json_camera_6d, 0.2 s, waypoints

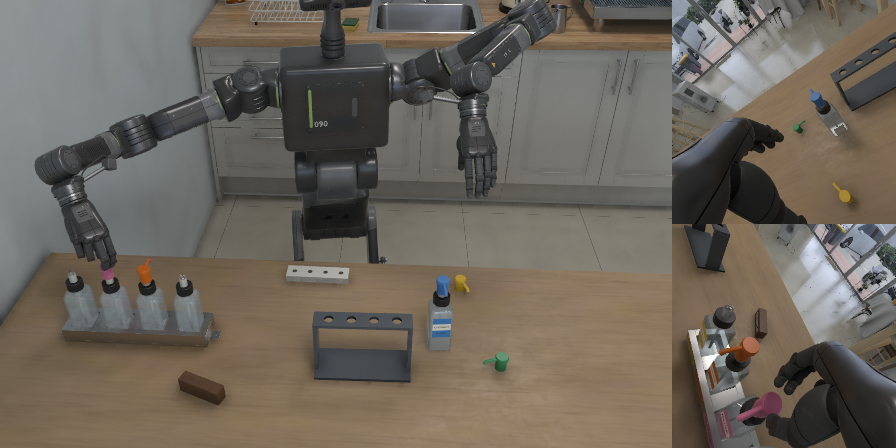R -511 76 1518, 3 82 58, 59 45 -67, 29, tips 15 25 124, 24 69 125, 7 68 125, -10 41 66, -22 39 60. L 298 -103 1573, 2 82 58, -7 -57 82, 96, tips 15 12 123, 21 -106 124, 4 -106 125, -13 -107 122, -28 -104 102. Base. Camera 2014, -2 -82 -57
{"right": {"position": [-0.511, 0.076, 1.518], "rotation": [0.803, -0.362, 0.473, 0.595, 0.451, -0.665], "gripper": 0.029, "thumb": [0.015, 0.025, 0.124], "index": [0.024, 0.069, 0.125], "middle": [0.007, 0.068, 0.125], "ring": [-0.010, 0.041, 0.066], "little": [-0.022, 0.039, 0.060]}, "left": {"position": [0.298, -0.103, 1.573], "rotation": [-0.998, 0.055, -0.041, -0.066, -0.573, 0.817], "gripper": 0.096, "thumb": [0.015, 0.012, 0.123], "index": [0.021, -0.106, 0.124], "middle": [0.004, -0.106, 0.125], "ring": [-0.013, -0.107, 0.122], "little": [-0.028, -0.104, 0.102]}, "base": [0.000, 0.000, 0.000]}

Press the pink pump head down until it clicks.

{"right": {"position": [-0.513, 0.077, 1.517], "rotation": [0.803, -0.362, 0.473, 0.595, 0.451, -0.665], "gripper": 0.019, "thumb": [0.015, 0.031, 0.124], "index": [0.024, 0.065, 0.125], "middle": [0.007, 0.063, 0.125], "ring": [-0.010, 0.041, 0.066], "little": [-0.021, 0.039, 0.060]}, "left": {"position": [0.298, -0.103, 1.573], "rotation": [-0.998, 0.054, -0.042, -0.066, -0.573, 0.817], "gripper": 0.096, "thumb": [0.015, 0.012, 0.123], "index": [0.021, -0.106, 0.124], "middle": [0.004, -0.106, 0.125], "ring": [-0.013, -0.107, 0.122], "little": [-0.028, -0.104, 0.102]}, "base": [0.000, 0.000, 0.000]}
